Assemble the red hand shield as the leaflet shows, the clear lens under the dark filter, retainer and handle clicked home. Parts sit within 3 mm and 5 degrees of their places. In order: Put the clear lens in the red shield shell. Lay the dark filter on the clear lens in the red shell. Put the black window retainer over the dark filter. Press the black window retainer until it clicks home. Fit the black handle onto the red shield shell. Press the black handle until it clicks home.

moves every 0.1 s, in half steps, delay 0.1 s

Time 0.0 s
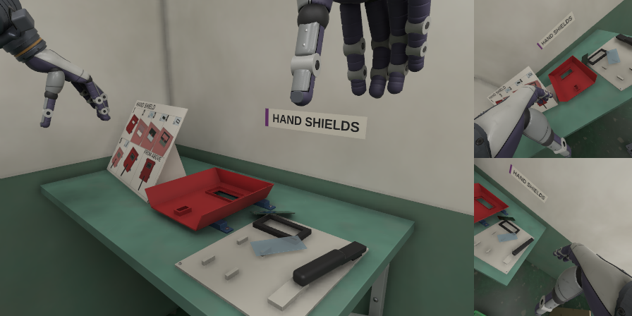C516 R522505318500600500569500572096t515488623i521606624m504606625r487607622l472604602e505495227 L418524410500600500431500428096t515512623i521394624m504394625r487393622l472396602e328510410

hold
B504500495
B515500483
B530500467
B544501452
B553503442
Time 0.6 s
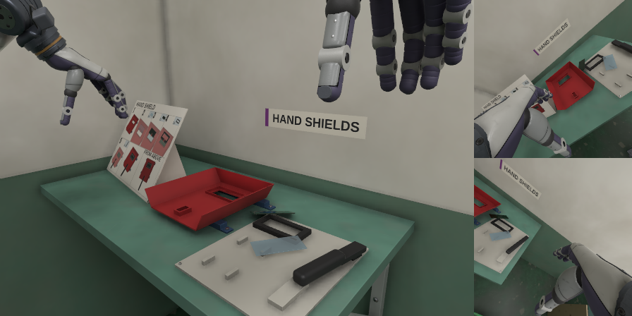C516 R529504313501600500574499567096t515488623i521606624m504606625r487607622l472604602e507495224 L432523412501600500426501433096t515512623i521394624m504394625r487393622l472396602e339510417

B558505436
B557507435
B552509440
B542510449
B530509462
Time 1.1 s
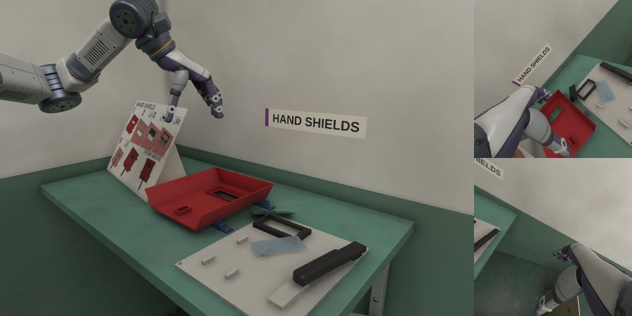C516 R555506300500600500587500549096t515488623i521606624m504606625r487607622l472604602e511495217 L482524418499600500413499451096t515512623i521394624m504394625r487393622l472396602e391510443

B517505479
hold
hold
hold
hold
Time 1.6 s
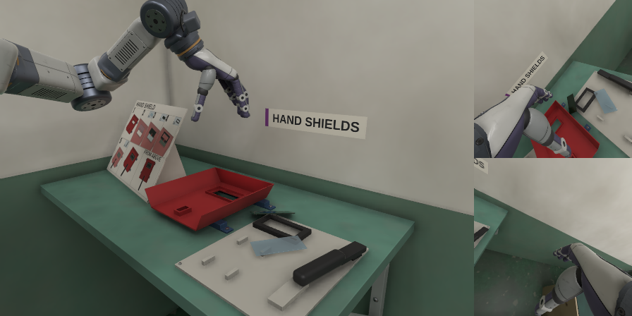C516 R558505296500600500590500544096t515488623i521606624m504606625r487607622l472604602e510495216 L492524417500600500410500456096t515512623i521394624m504394625r487393622l472396602e407510449

hold
hold
hold
hold
hold
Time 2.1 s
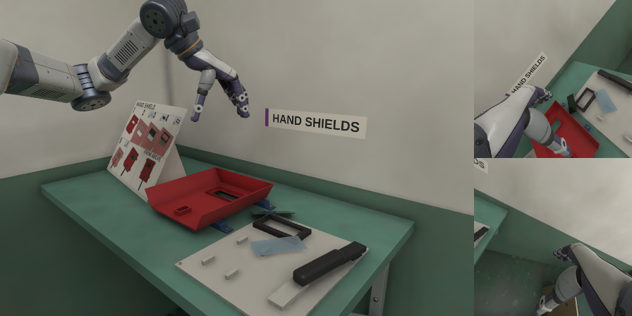C516 R559505296500600500590500544096t515488623i521606624m504606625r487607622l472604602e510495216 L492524417500600500410500456096t515512623i521394624m504394625r487393622l472396602e407510449

Lr500501500
Li501500500m501500500r500518501l500505503
Li502500500r501547490l503533506
Li502500500m502500500r502561461l507560489
Lr502542450l507555459
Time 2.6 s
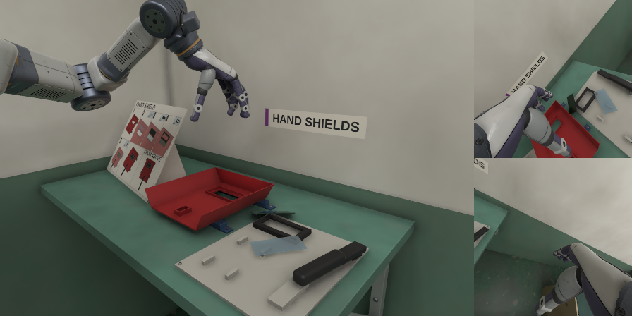C516 R559505296500600500590500544096t515488623i521606624m504606625r487607622l472604602e510495216 L492524417500600500410500456096t515512623i523395624m505394625r488431616l474420609e407510449

Lr501515460l502526455
Lr501502482l501504472
Ll500500493
L501502498t500496501i500506501m500505500r500500498l501500496
L506510494500494500500t500488501i500515501m500512500
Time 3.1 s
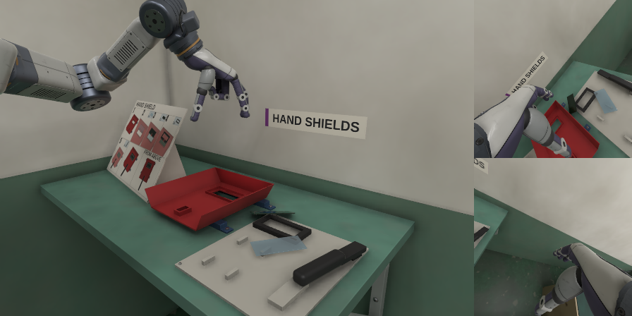C516 R559505296500600500590500544096t515488623i521606624m504606625r487607622l472604602e510495216 L492524417500600500410500456096t515512623i523395624m506394625r490460567l479462562e407510449

L509522489500484500500t500488501i500514501m500512500
L516536482500474500500t500487500i501511500m500512500
L521544478501468498500t500488500i501504500m500512500
L524550475501464498500t500494500i500503500m500505500
R501500498 L524554475501462498500t500495500i500504500m500505500
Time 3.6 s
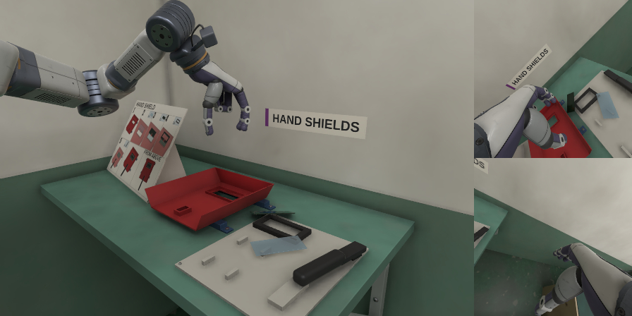C516 R559505296500600500590500544096t515488623i521606624m504606625r487607622l472604602e510495216 L496531414500600500420500440065t515493624i524412626m506414625r490460566l479461559e413514447

L522554474501462498500t500498500
L522552474501464498500t500496500i500501500r500500499e552518472
L525552473500464500500t500499500i500501500e549502480
L525554473500464500500e551490481
L524554475501462498500e550490478
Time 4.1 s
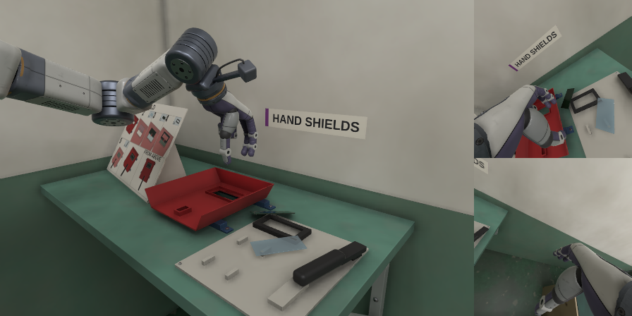C516 R559505296500600500590500544096t515488623i521606624m504606625r487607622l472604602e510495215 L502545407501600501444501417058t515489624i524416626m506417625r490460566l479461559e426520440

L524552475501462498500e551486476
L522552474501462498500e555486471
L524552475500464500500e554488468
L524552475500464500500e552496465
L524554475501462498500e552498460
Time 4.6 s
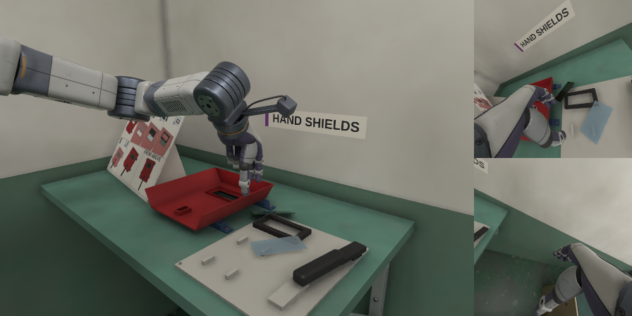C516 R559505296500600500590500544096t515488623i521606624m504606625r487607622l472604602e510495215 L508559401501600502474502404058t515489624i524417626m506417625r490460566l479461559e440517434

L524554475503462499500e552498457
L524554475502464501500e549500453
L525556473500464500500e546510448
L522556474501464498500e539518447
L519554479501470498500e532514454
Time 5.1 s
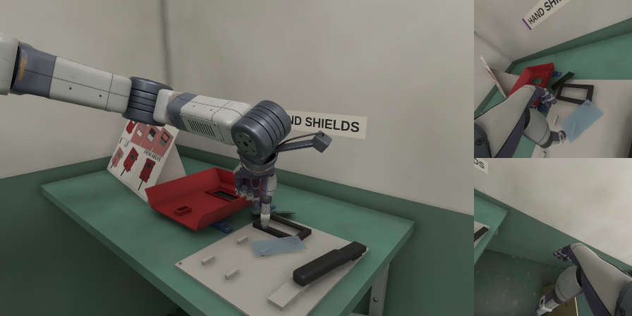C516 R559505296500600500590500544096t515488623i521606624m504606625r487607622l472604602e510494215 L514573394501600504506504400058t515489624i524417626m506417625r490460566l479461559e452517422

L512548486500478500500e525506466
L507530493e514500483
hold
L500500500500500500500
hold
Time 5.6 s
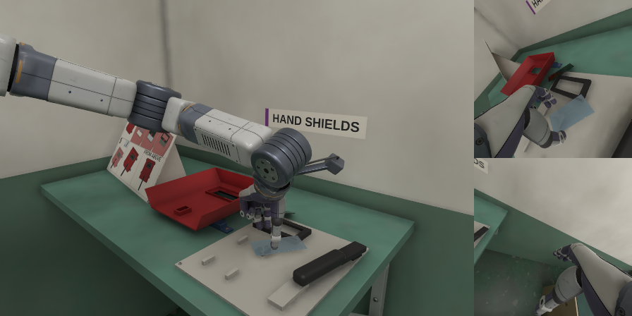C516 R559505296500600500590500544096t515488623i521606624m504606625r487607622l472604602e510495215 L516581392500600504520504402058t515489624i524417626m506417625r490460566l479461559e458519415

hold
L502512501497500501500
L501524503
L499528504496500499500
L501524503
L501520503
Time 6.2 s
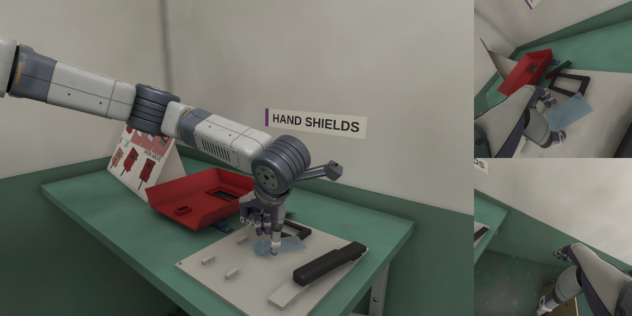C516 R559505296500600500590500544096t515488623i521606624m504606625r487607622l472604602e510495215 L516585392500600502520502402058t515489624i524417626m506417625r490460566l479461559e457521415

L500518500
L500512500
hold
hold
hold
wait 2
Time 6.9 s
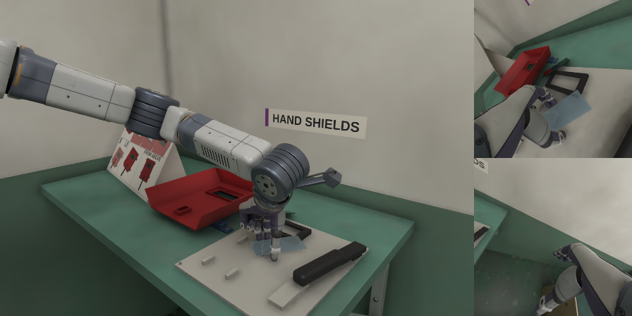C516 R559505296500600500590500544096t515488623i521606624m504606625r487607622l472604602e510495215 L516588392501600502520502402058t515489624i524417626m506417625r490460566l479461559e456523414

hold
L499500502
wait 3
L501500498499498502500t500497500i500501500m500502500
Lt500493500i500503500m500504500r500500498l500499499
L501500498t500495500i500510500m500505500r500500501l500500501
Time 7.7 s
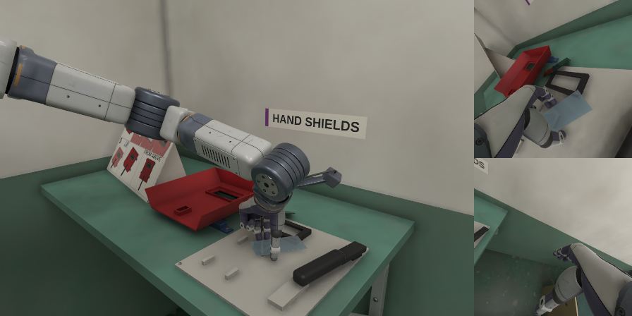C516 R559505296500600500590500544096t515488623i521606624m504606625r487607622l472604602e510495215 L516588392500600501520501402055t515488624i524417626m506418625r490460566l479461559e456523414

Lt500496500i500505500m500505500r500500501l500500501
Lt500501500i500501500m500505500
Lt500498500i500502500m500501500
Lt500492499i499505499m500502499r500500498l500500499
Lt501486498i499507499m500504499r500500497l501500497
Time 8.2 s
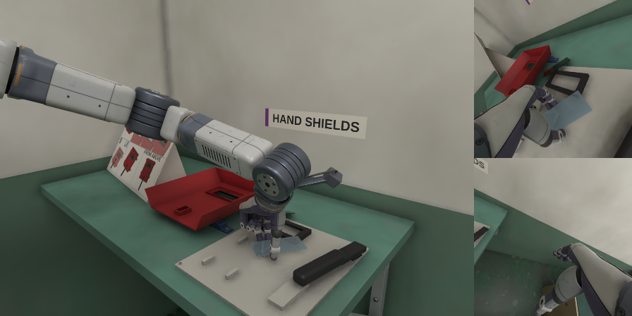C516 R559505296500600500590500544096t515488623i521606624m504606625r487607622l472604602e510495215 L516588392500600501521501402049t515486625i524422626m506422626r490460566l478461560e457523414

Lt501484498i499508499m500506499r500500497
L500498500i500509499m500507499r500500497l501499497
L500488500t501485498m500507498r500500497
L499474502i499509499r500500497l500500498e502482508
L495452511499506502500t501487498i499509499m500507499r500500497l500500498e501454524
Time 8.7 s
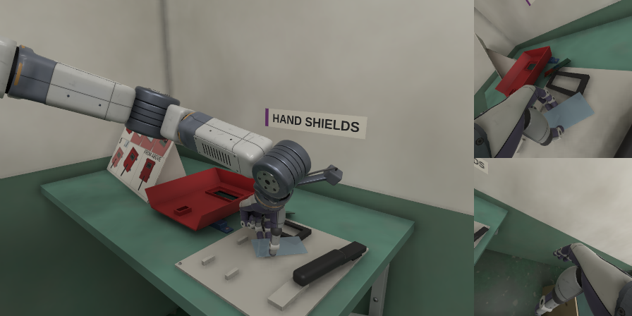C516 R559505296500600500590500544096t515488623i521606624m504606625r487607622l472604602e510495215 L516586392500600501521501402039t515480624i524426625m506426624r490460561l479460556e457522414

L491432528499512502500t501488498i499506499m500506499l500499498e496426543
L480434556498520503500t499509502i501495501m500497502r500500505l500501505e475418565
L470452579498528506500i501493501e455432573
L475476560498522506500
Lm500499500r500500502
